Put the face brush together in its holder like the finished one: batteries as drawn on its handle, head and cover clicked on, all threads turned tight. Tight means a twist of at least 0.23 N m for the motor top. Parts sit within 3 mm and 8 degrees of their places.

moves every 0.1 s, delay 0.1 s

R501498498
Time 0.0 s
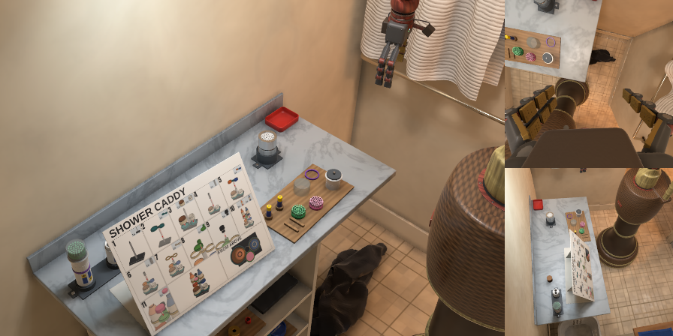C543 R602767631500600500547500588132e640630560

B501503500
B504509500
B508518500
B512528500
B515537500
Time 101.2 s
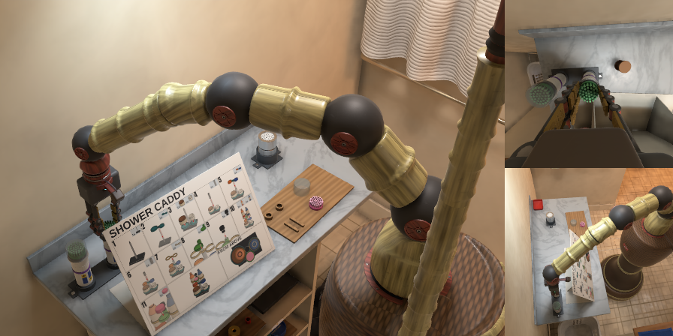C543 R410810518499600500568500573039e495688488

hold
R504507500
R503500500
R503495500
R503492500
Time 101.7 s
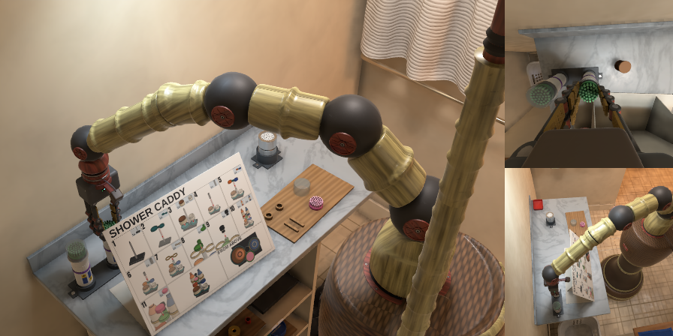C543 R410810518500600500568500573039e496687488

R504491500
hold
hold
hold
hold
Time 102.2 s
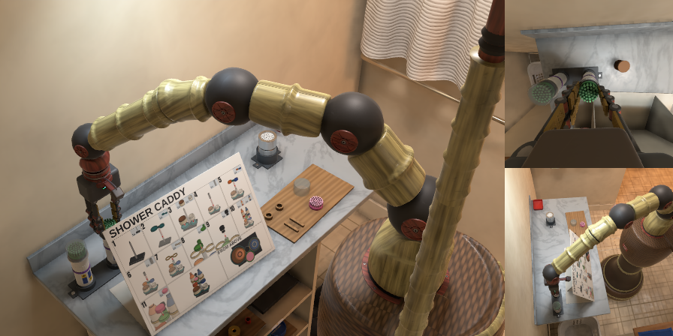C543 R411808518499600500568501573039e497684487

hold
hold
hold
R502501500
R502504500500500500514
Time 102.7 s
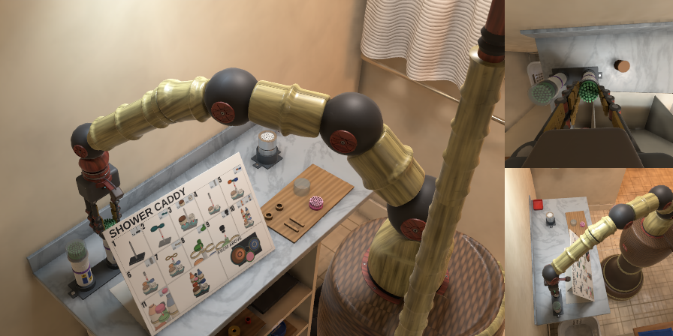C543 R411809518499600500568501573039e497685487

hold
hold
hold
hold
hold
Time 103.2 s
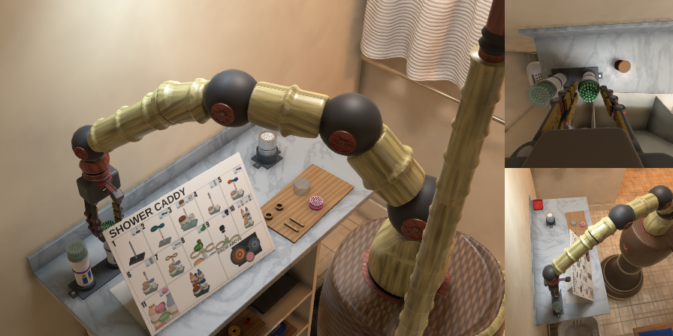C543 R411810518500600500568500573053e496686488

hold
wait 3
R503498501
hold
hold
hold
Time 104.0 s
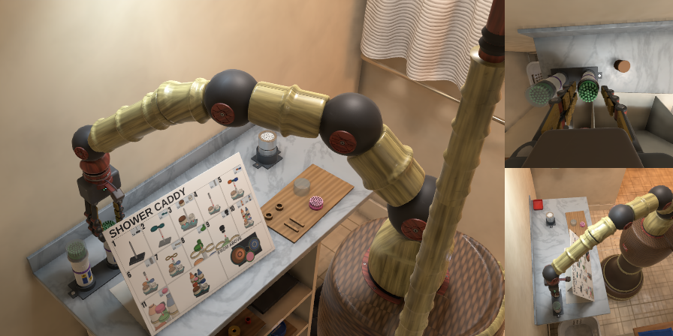C543 R411810518500600500568500573053e496686488

R501487501
R503476502
R511468508
R523471516500500500514
R534482526
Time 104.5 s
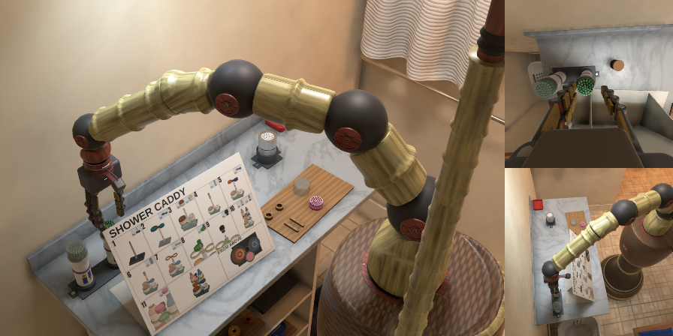C543 R415800522499600500568500573053e501677488

R542495533
R546504536
R545504536
R545505535
R545505534
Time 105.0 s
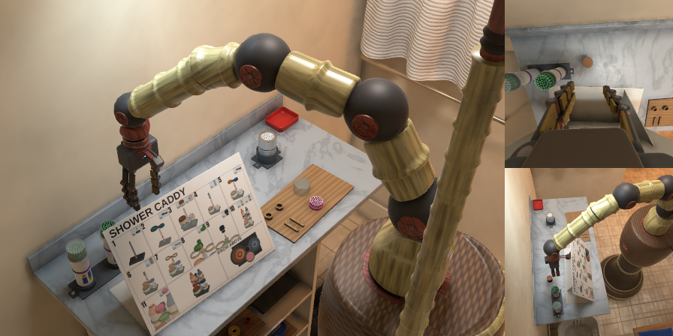C543 R437800540499600500568501573068e513670497

R546505534500501499500
R546505535500501499500
R547507535499500498500
R545507535
R545508533499501498500
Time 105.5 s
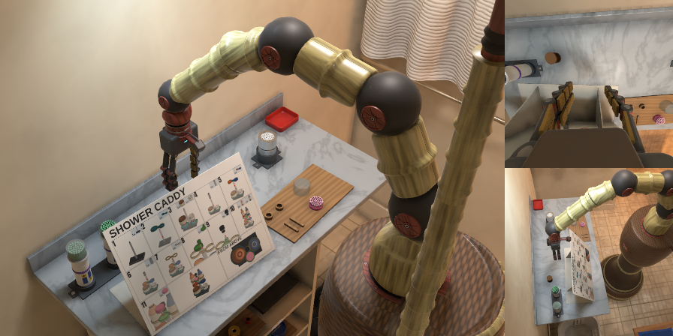C543 R460804559500600498568501573067e523668508

R546509531
R547509530
R548509530500500499500
R549509528499501498500
R549510526
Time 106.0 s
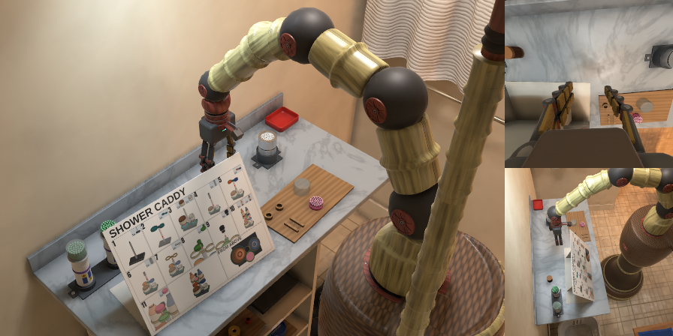C543 R485810576502600496569501572067e533670519

R549511523
R550512519
R552512515
R554513511502499500500
R554514507502499501500
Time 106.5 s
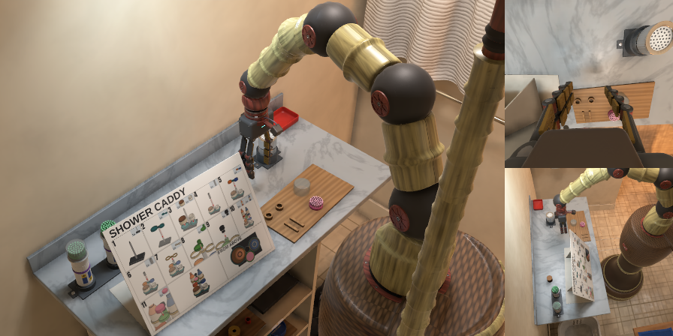C543 R512818587502600497569501572067e546671527

R554514504502499501500
R552514503502499501500
R548512503502499501500
R537510502
R525506501501500500500
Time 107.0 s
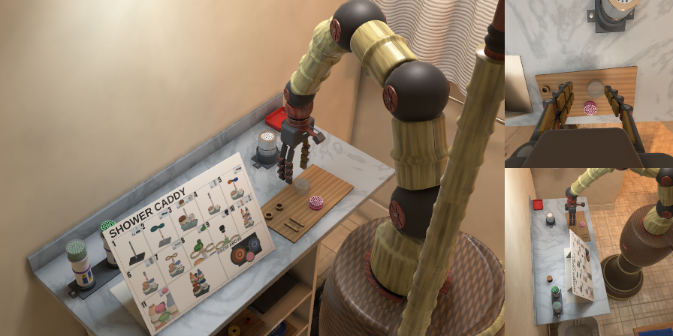C543 R537825590499600499568501573067e559672531

R513502500501500500500
hold
hold
hold
hold
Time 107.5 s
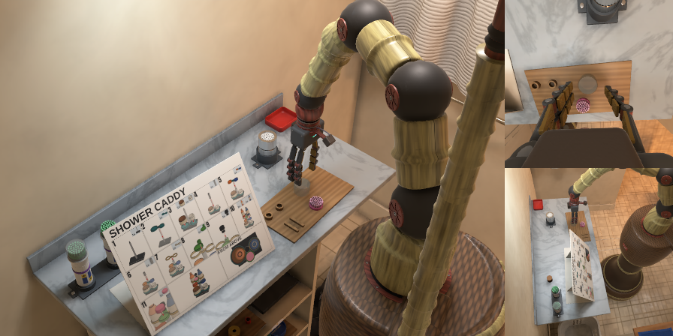C543 R540826590500600500568500573067e561672532

hold
R500498498
R499498497
hold
hold
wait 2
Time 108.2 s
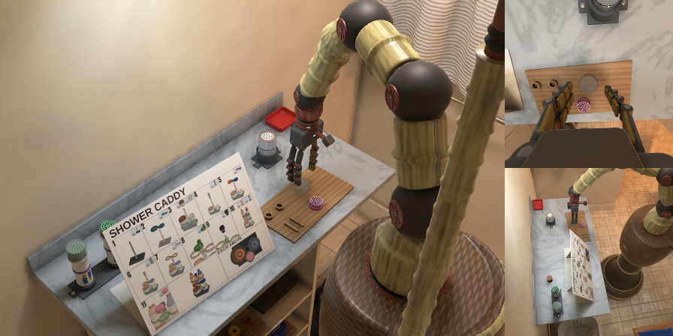C543 R540826589500600500568500573067e561672531

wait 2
R500507499
R499517498
R499523498
R500522499
R501517498501499500500
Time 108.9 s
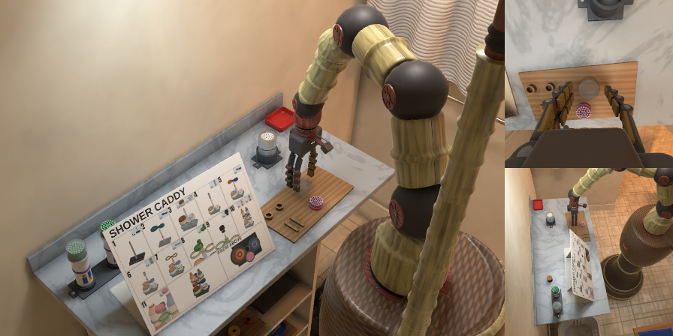C543 R540835590500600499568501573067e559679535

R501510498
R500504498
hold
hold
R501498499500500500477
hold
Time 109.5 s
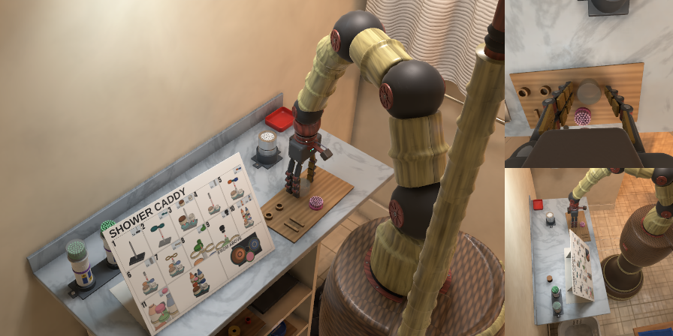C543 R540839589500600500568500574067e559681536

hold
hold
hold
hold
hold
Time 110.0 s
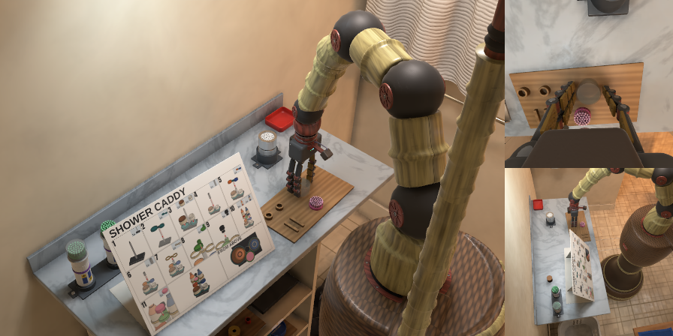C543 R540839589500600500568500574052e559681536

hold
hold
R500498499500500500492
hold
hold
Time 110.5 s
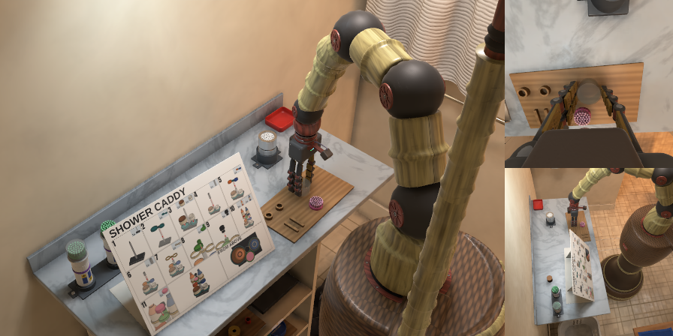C543 R540838590500600500568500574049e559681536

R501498498500500500504
hold
hold
R500498499
hold
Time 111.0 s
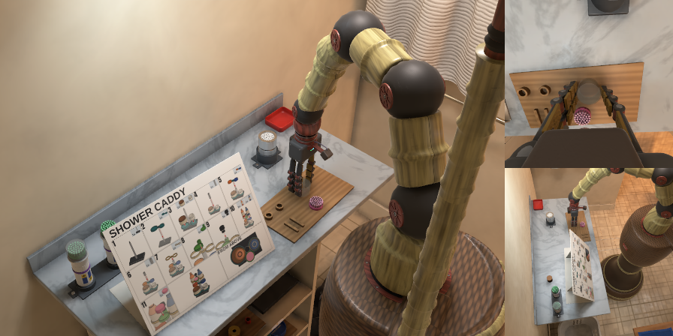C543 R540838589500600500568500574049e559681536

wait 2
R500487499
R498475498
R488466498500501499500
R476466496
R461471495498501498500
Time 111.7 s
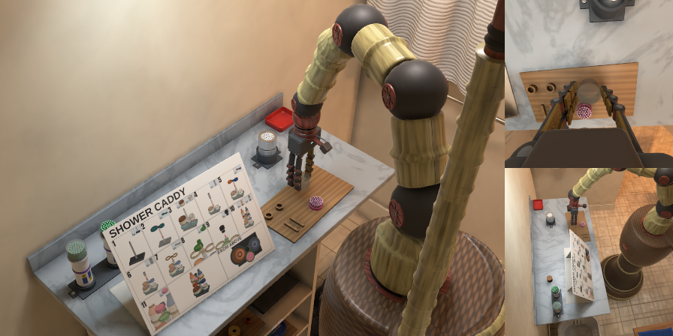C543 R536829589500600500568500573049e557673531

R450478494497500498500
R446483493497500498500
R446483492498501498500
R448482488
R449481485499500500500
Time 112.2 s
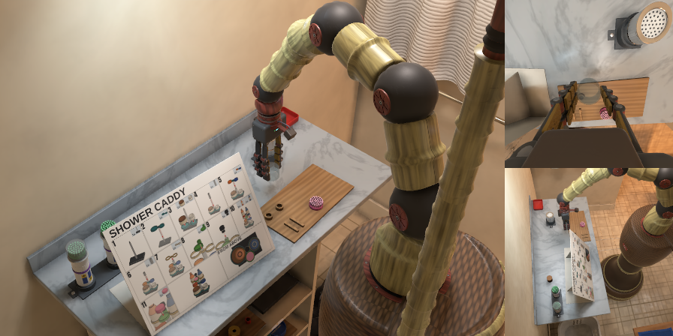C543 R510819586505600496569499572049e542672526

R450482480499500500500
R450483477
R451485474
R453485472500500501500
R454484470
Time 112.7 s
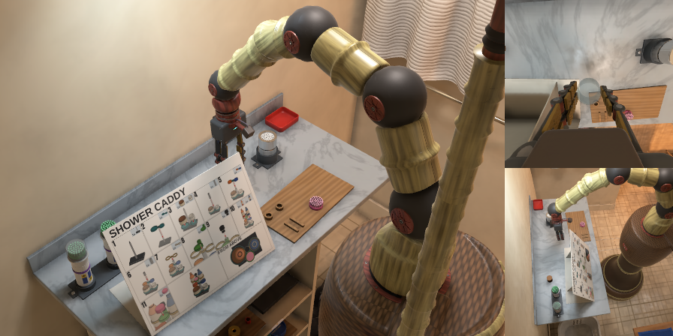C543 R483810574506600496569499572049e530670518

R455484468501500502500
R456484467
R456484467501499502500
R456484467501499502500
R457486466501500502500
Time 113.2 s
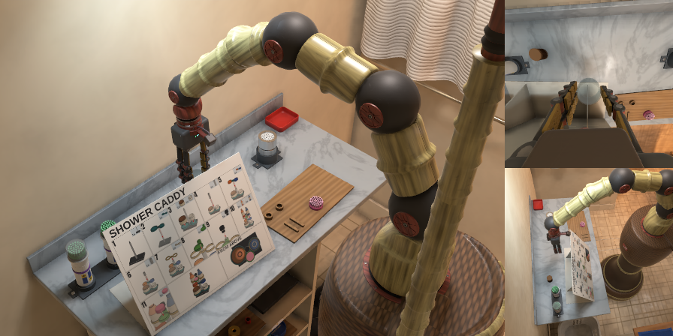C543 R459803557504600498568499573049e520667506

R457487465501500502500
R457488465501499502500
R457491465
R457495465500500502500
R456498465
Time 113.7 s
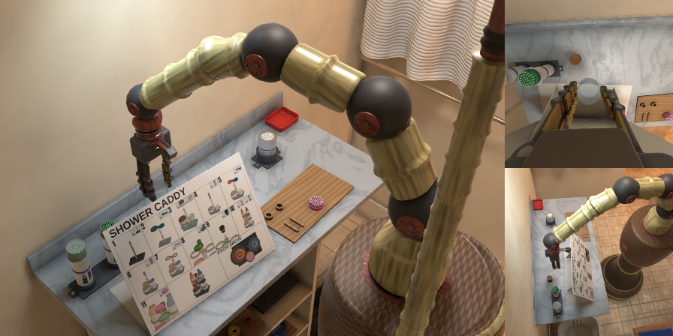C543 R436798539502600500568499573049e510669496

R457500465
R459502467501500501500
R463503469
R471503476
R481502484
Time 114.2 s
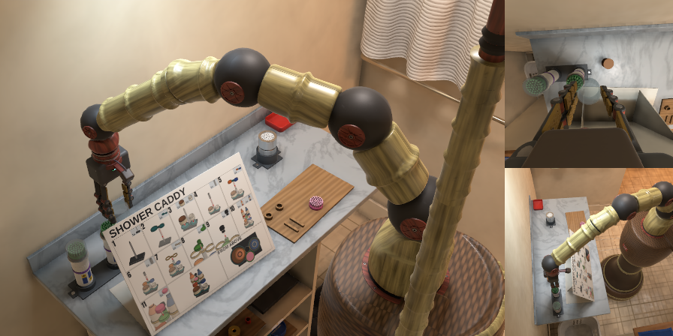C543 R414799521501600501568499573049e499678487

R491499493
hold
hold
hold
hold
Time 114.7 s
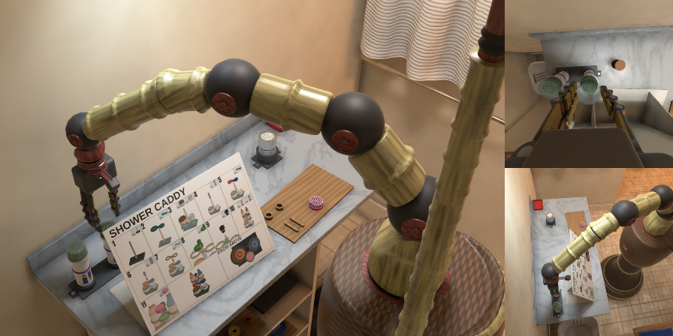C543 R410800518500600501568499573049e497679487

Re500515500
hold
hold
hold
hold
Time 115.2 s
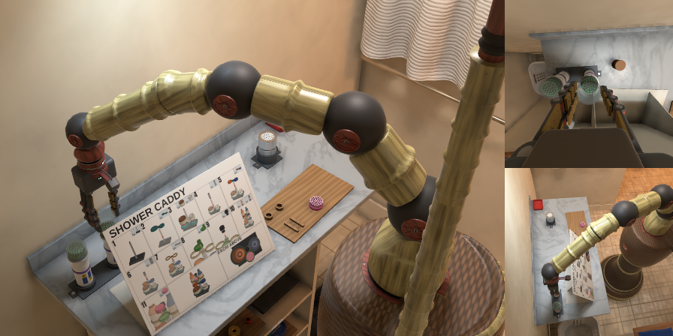C543 R410800518500600501568499573049e498680486

hold
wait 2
R503499501499499501500
R504501502
R504506502
R502511501
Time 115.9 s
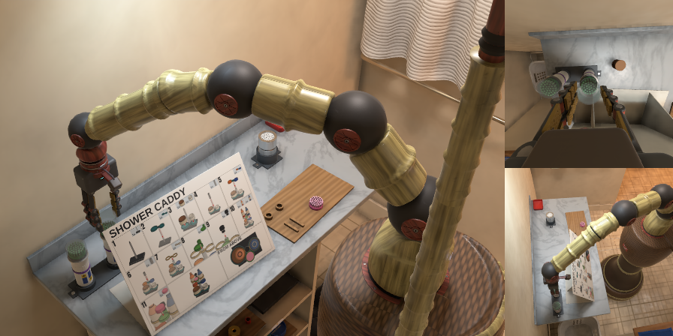C543 R411801518500600500568501574049e498680487

R501514501
R501513500
R501510500
R502508500
R503507500
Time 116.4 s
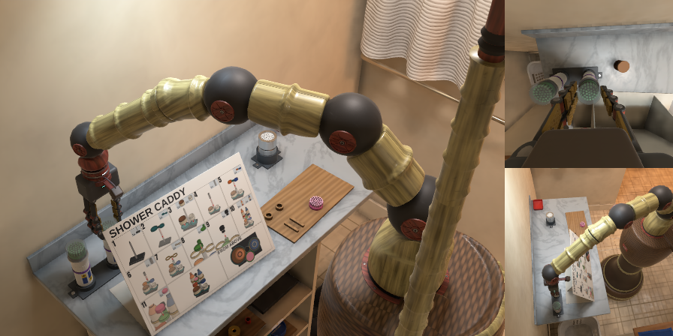C543 R410809518500600500568500574049e496685488

R503508500
R504512500
R504516500
hold
hold
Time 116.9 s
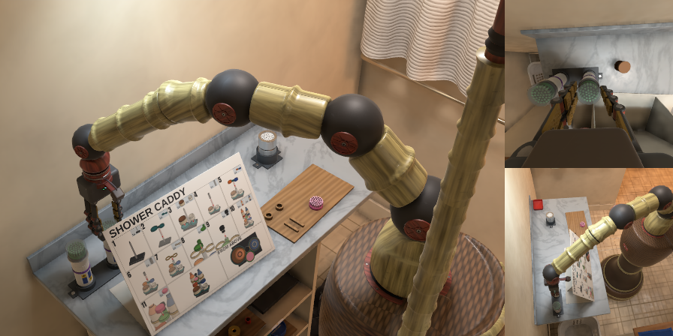C543 R410809518498600500568501574049e496686488

R504507500
R503500500
R503495500
R504492500
R504491500
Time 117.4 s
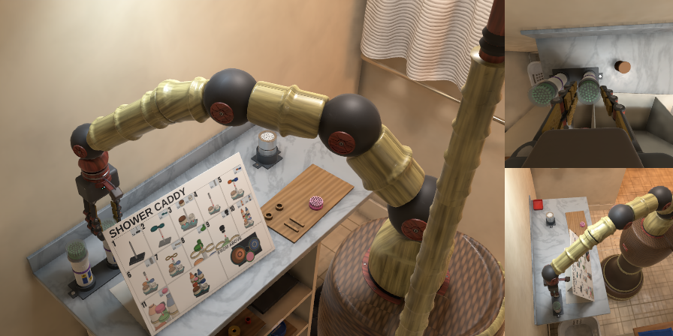C543 R410809518499600500568501574049e496685488

Re498510501
hold
hold
hold
hold
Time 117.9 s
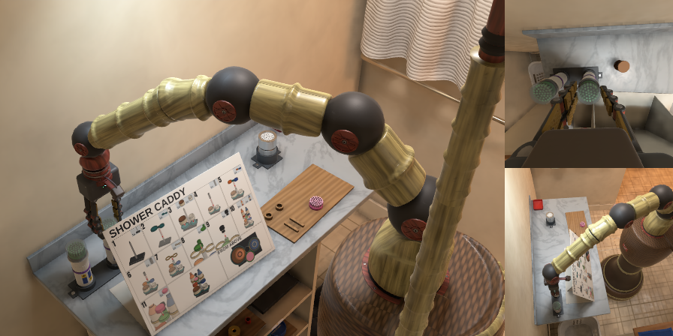C543 R410807518499600499568501574049e497684488

hold
hold
R502501500
R502504500500500499515
hold
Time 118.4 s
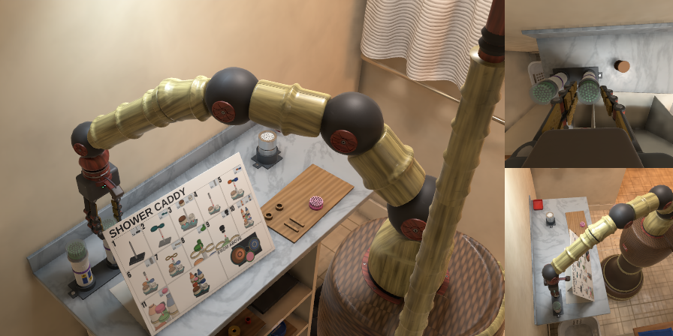C543 R410808518499600499568501574049e497685488

hold
hold
R503498500
hold
hold
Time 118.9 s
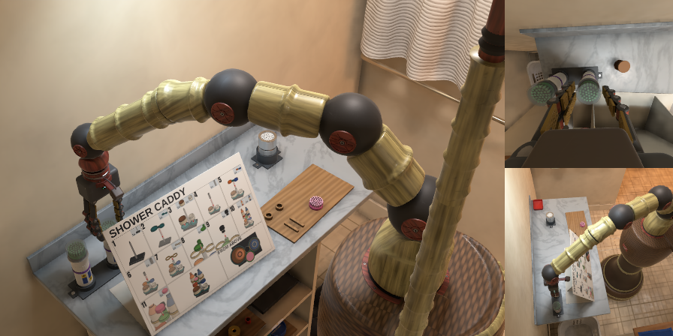C543 R411809518500600499568500574065e496685488

hold
hold
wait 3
R503498501
hold
hold
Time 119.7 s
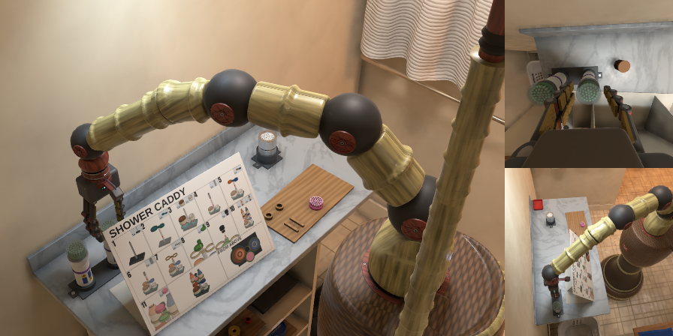C543 R411809518500600499568500574064e496685488

hold
R502488501
R502477500
R504464500
R509460498500500501515
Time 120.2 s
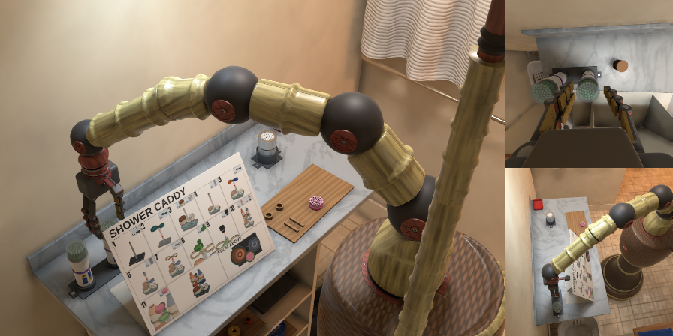C543 R411803518500600499568500574064e499680487

R519460494
R528466490
R527476491500500499500
R520486493
R510494497
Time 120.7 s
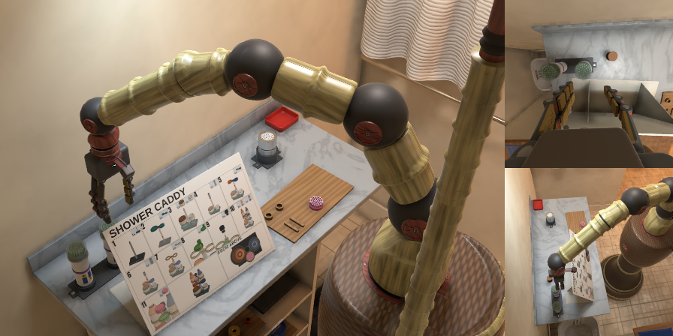C543 R422787515499600500568501574072e509665483

R504498499
hold
hold
hold
hold
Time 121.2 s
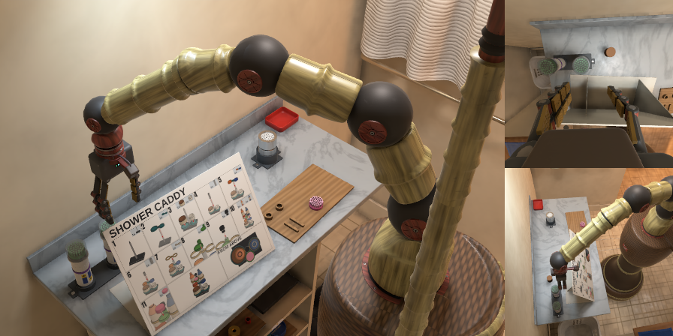C543 R423787514500600500568500574079e509664483

hold
R501498501
hold
hold
hold
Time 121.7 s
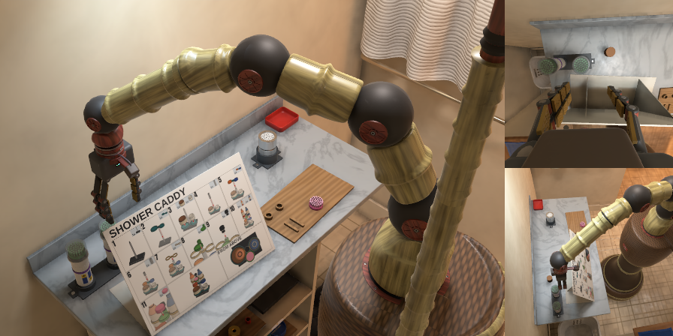C543 R423786514500600500568500574079e509664483

hold
hold
hold
hold
hold
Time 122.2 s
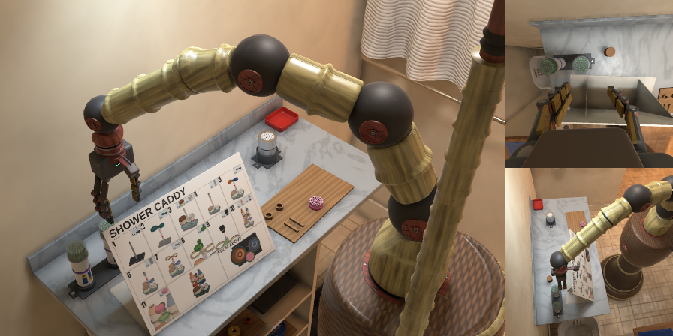C543 R423786514500600500568500574079e509664483

hold
hold
hold
hold
hold
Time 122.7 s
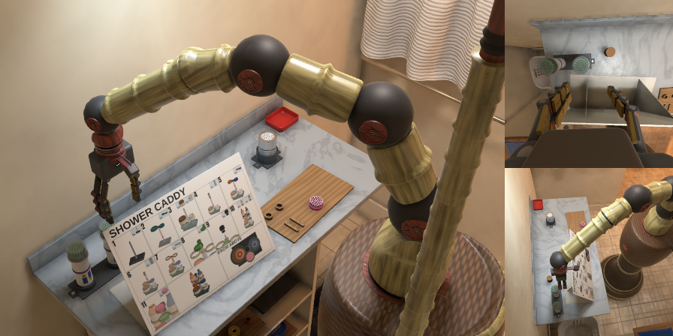C543 R423786514500600500568500574079e509664483

done
